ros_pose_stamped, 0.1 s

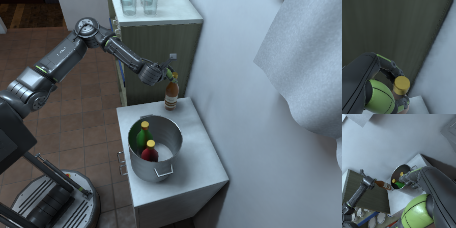R 345 -54 514, -43 87 -24, 89 36 -30, 96, tips 15 -12 123, 21 106 124, 4 106 125, -13 107 122, -28 104 102. L 405 658 209, 49 49 -72, 71 -71 1, 26, tips 14 -27 124, 24 -65 125, 5 -71 125, -10 -41 57, -22 -42 51. Camera 654 2 817, -21 59 -78, 88 47 12
right_pose: {position: {x: 0.3453, y: -0.0539, z: 0.5145}, orientation: {x: -0.514, y: -0.595, z: -0.240, w: 0.569}}
right_gripper: {position: 0.0960}
right_thumb: {thumb_x: 0.0149, thumb_y: -0.0120, thumb_z: 0.1231}
right_index: {index_x: 0.0211, index_y: 0.1056, index_z: 0.1242}
right_middle: {middle_x: 0.0039, middle_y: 0.1063, middle_z: 0.1253}
right_ring: {ring_x: -0.0126, ring_y: 0.1067, ring_z: 0.1216}
right_little: {little_x: -0.0282, little_y: 0.1043, little_z: 0.1022}
left_pose: {position: {x: 0.4051, y: 0.6581, z: 0.2090}, orientation: {x: -0.856, y: -0.357, z: -0.347, w: 0.140}}
left_gripper: {position: 0.0259}
left_thumb: {thumb_x: 0.0140, thumb_y: -0.0275, thumb_z: 0.1239}
left_index: {index_x: 0.0243, index_y: -0.0654, index_z: 0.1255}
left_middle: {middle_x: 0.0054, middle_y: -0.0713, middle_z: 0.1246}
left_ring: {ring_x: -0.0102, ring_y: -0.0413, ring_z: 0.0566}
left_little: {little_x: -0.0217, little_y: -0.0415, little_z: 0.0515}

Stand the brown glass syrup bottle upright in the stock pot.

right_pose: {position: {x: 0.3449, y: -0.0545, z: 0.5146}, orientation: {x: -0.514, y: -0.595, z: -0.241, w: 0.569}}
left_pose: {position: {x: 0.4053, y: 0.6578, z: 0.2144}, orientation: {x: -0.855, y: -0.357, z: -0.349, w: 0.141}}
left_gripper: {position: 0.0105}
left_thumb: {thumb_x: 0.0187, thumb_y: -0.0594, thumb_z: 0.1110}
left_index: {index_x: 0.0214, index_y: -0.0477, index_z: 0.1195}
left_middle: {middle_x: 0.0056, middle_y: -0.0563, middle_z: 0.1196}
left_ring: {ring_x: -0.0099, ring_y: -0.0425, ring_z: 0.0558}
left_little: {little_x: -0.0212, little_y: -0.0411, little_z: 0.0517}
